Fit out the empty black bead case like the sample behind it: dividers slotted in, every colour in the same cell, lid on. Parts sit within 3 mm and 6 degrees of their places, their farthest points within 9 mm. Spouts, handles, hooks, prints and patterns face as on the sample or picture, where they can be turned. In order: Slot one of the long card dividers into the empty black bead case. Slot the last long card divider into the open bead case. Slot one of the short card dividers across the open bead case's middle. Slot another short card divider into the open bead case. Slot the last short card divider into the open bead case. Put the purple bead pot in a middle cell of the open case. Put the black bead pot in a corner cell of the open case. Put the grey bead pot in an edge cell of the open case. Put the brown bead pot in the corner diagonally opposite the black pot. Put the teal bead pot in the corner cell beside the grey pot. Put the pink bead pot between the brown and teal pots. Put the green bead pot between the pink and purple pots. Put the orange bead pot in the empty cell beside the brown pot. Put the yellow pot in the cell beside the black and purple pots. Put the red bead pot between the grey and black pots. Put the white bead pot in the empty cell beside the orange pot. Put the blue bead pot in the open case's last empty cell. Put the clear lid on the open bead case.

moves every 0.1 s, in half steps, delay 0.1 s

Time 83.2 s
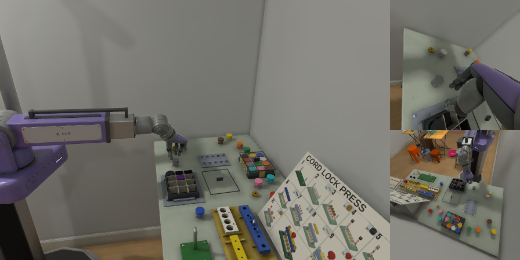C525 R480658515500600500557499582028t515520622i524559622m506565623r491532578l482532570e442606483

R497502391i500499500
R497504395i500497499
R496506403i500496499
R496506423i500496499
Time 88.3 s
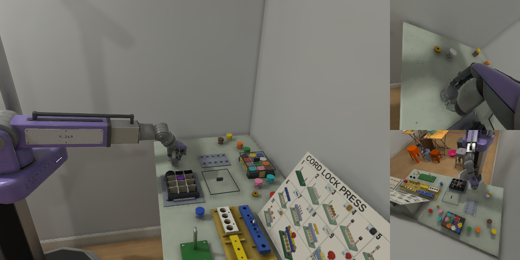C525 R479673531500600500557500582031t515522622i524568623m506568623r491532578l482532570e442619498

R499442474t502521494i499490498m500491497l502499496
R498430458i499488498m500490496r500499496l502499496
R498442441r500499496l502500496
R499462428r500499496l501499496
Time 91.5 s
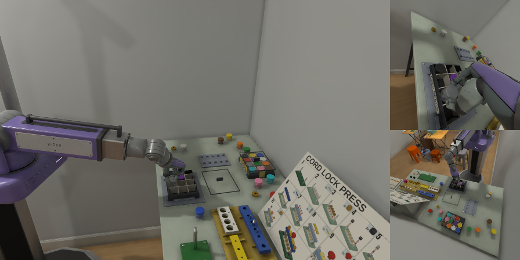C525 R479667481499600502557499582028t515524622i524568623m506567623r492528565l483531557e442614455

hold
hold
Rt502515496i498491498m499493498
R498502498t501505499i499497499m500498499r500500499
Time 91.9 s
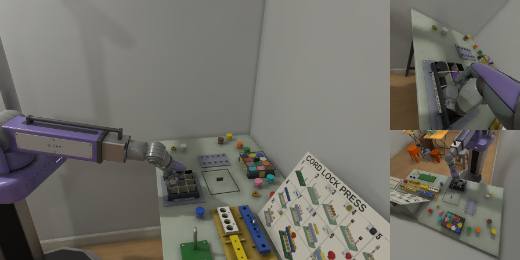C525 R479669481499600502557499582028t515525622i524568623m506567623r492528565l483531557e442616455

Rt500499500i500501500m500501500r500499500l499500500
Rr499500500l500500499
Rt500499500r500500499l501500500
Rt500498500i500501500m500501500r500501500l501500500
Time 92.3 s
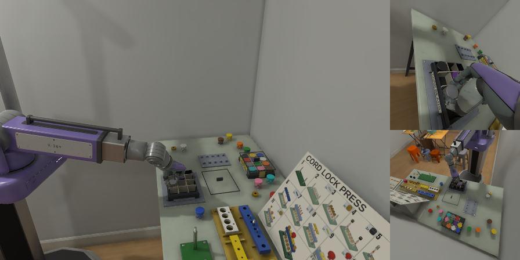C525 R479669481499600502557499582031t515524622i524570623m506569623r491528565l482531556e442616455

R498500498t500496500i500502500m500503500
R498496498t500492500i500508499m500508500r500500503l500500502
R500484498t500487501i500510500m500512500r500500505l500500509
R500472500t500489500i499509500r500502509l500500507
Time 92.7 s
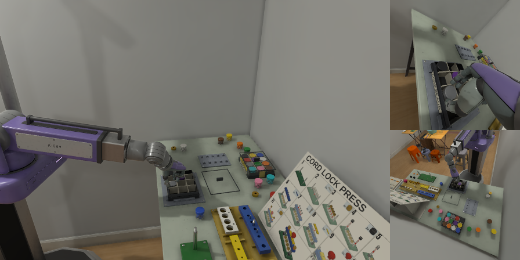C525 R479669480499600502557499582041t515519622i524575623m506574623r492528567l483531557e442616455

R498466500t500496500l500501509
R498468500m500501500r500502506l500501506
R498480498t500502500r499501504l500502506
R498492498l500501503
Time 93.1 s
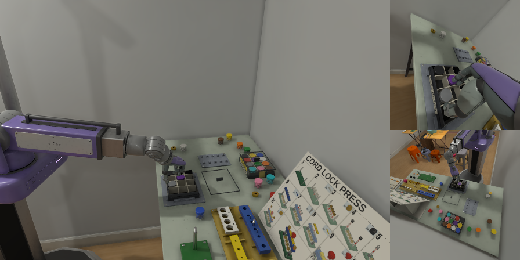C525 R479663481499600502557499582054t515513622i523582623m506582623r492531576l483531567e441611455

Rl500501502
Rl500500502
hold
B504506500
B511517500
B519530500
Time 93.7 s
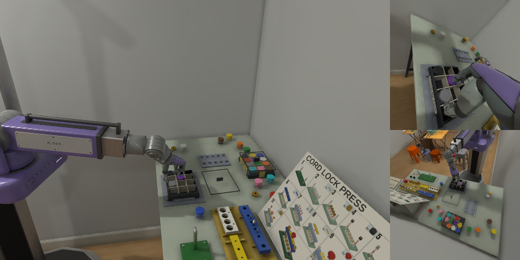C525 R479662481499600502557499582053t515513622i523582623m506581623r491531578l482532570e442610456

R504502504500500500500 B525541500
B530548500
B533552500
B533552500
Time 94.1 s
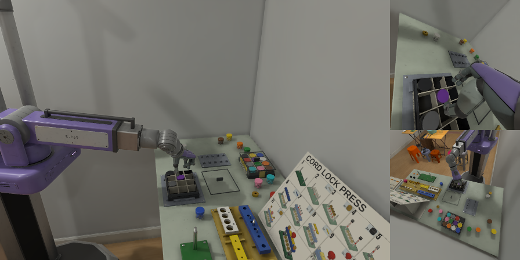C525 R491662495499600502557499582053t515513622i523582623m506581623r491531578l482532570e454610470

R498498498 B532550500
B528544500
B523535500
B516525500
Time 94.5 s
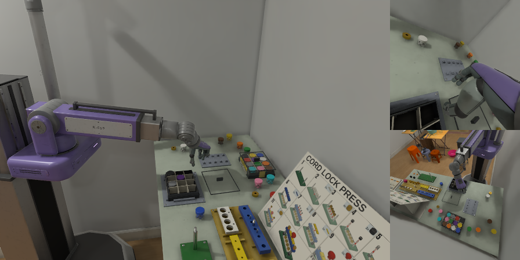C525 R508663515499600502557499582053t515513622i523582623m506581623r491531578l482532570e470610489

B508513500
hold
hold
hold
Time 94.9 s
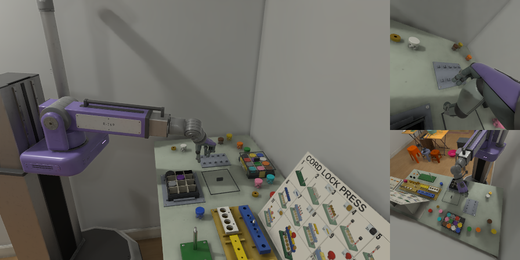C525 R513663520499600502557499582053t515513622i523582623m506581623r491531578l482532570e475610495

hold
hold
hold
R506498517500506500500
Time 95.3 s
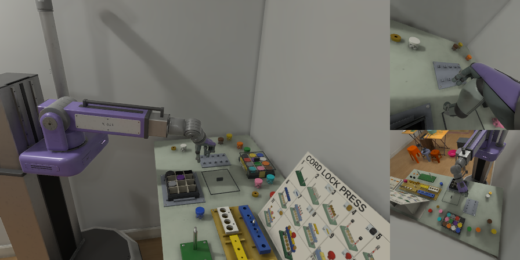C525 R512663520499600502557499582053t515513622i523582623m506581623r491531578l482532570e475610495

R514498538500512500500
R526500565500520500500
R534500584500528498500
R538500598500532498500
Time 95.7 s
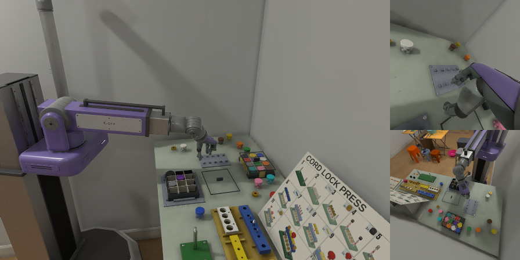C525 R515663528499600502564499577053t515513622i523582623m506581623r491531578l482532570e476610502

R538498600500532498500
R540498605500532498500
R542498605500532498500
R542500603500534498500
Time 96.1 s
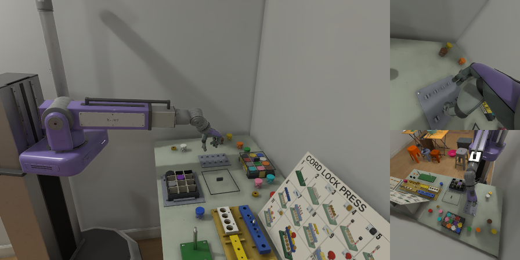C525 R524663548499600501580500561053t515513622i523582623m506581623r491531578l482532570e480611522

R542500603500534498500
R540502603500532498500
R540506605500532500500
R538508596500532500500
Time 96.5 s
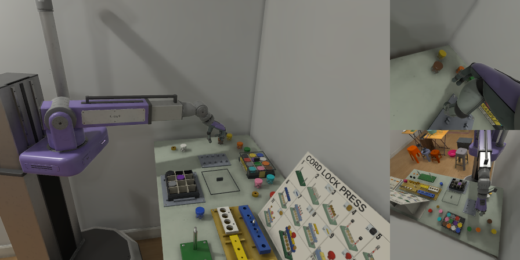C525 R533664570500600501592500540053t515513622i523582623m506581623r491531578l482532570e486611546

R535510588500528498500
R527512569500522498500
R517512546500516498500
R508506521
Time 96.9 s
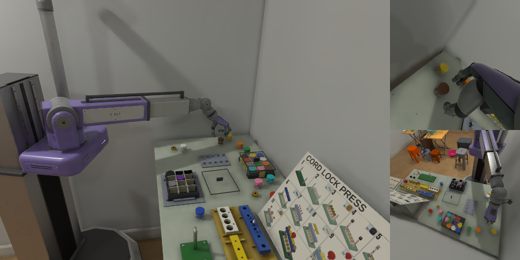C525 R540666589500600500598500521053t515513622i523582623m506581623r491531578l482532570e492614567

R499502506500502500500
hold
R498498498
hold
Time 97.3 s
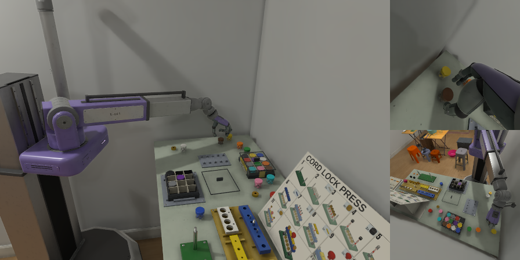C525 R542668592500600500598500517053t515513622i523582623m506581623r491531578l482532570e493615571

hold
hold
R498496496
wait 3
R498510500t500503500i500499500m500497500
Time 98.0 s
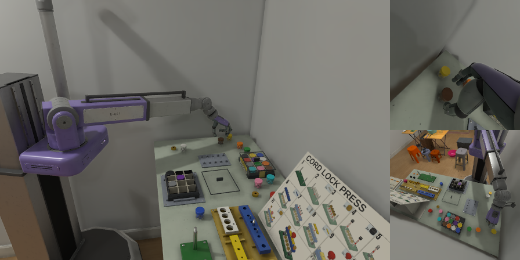C525 R542667591500600500598500518053t515513622i523582623m506581623r491531578l482532570e493614570

R498522500t500504500i500497500m500495500
R498528500
R498524500t500503500m500495500
R498514498i500498500m500495500
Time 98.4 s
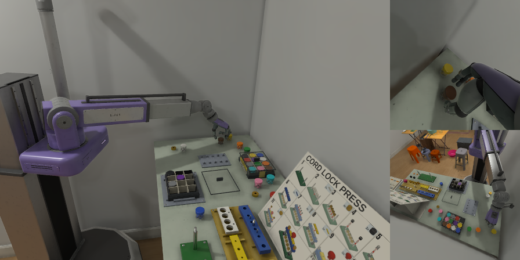C525 R541672592500600500598500518046t515517622i523579623m506577623r491531578l482532570e493618570

R498504498i500498500
Rt500502500i500497500m500495500
Rt500502500i500495500m500495500
Rt500504500i500494500
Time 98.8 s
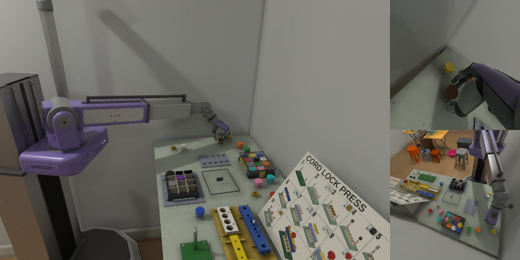C525 R541674592500600500598500518040t516519622i523577623m506571623r491531578l482532570e493620570

Rt499504500i500493500m500495500
Rt499504500i500493500m500495500
Rt499500500i500493500m501500500
Rt500499500i500493500m500501500
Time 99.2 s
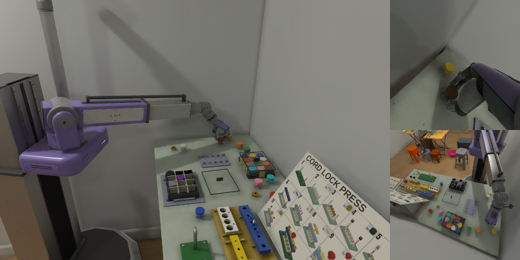C525 R541674592500600500598500518032t515521622i523568623m506567623r491531578l482532570e493620570

R498494498t500502500i500497500m500498500
R496478496t501511498i500495499m499494499r500500498l501500500
R495458487500498500500t502518495i499494498m499491497r501499496l501499497
R489440473500494500500t502515497m500494498l502499496
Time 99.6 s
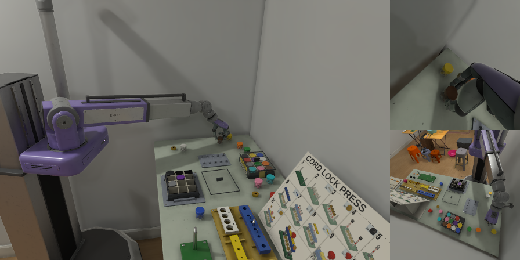C525 R541671591500600500598500518030t515521622i524566623m506566623r491531578l482532569e493618570

R484430456500492500500t501515496i499492498m500493497r500499496
R476442437500488500500r500499496l502500496
R474462423500486500500r500499496l501499496
R467480408500484500500t501517495i498491498r500499496l501499496
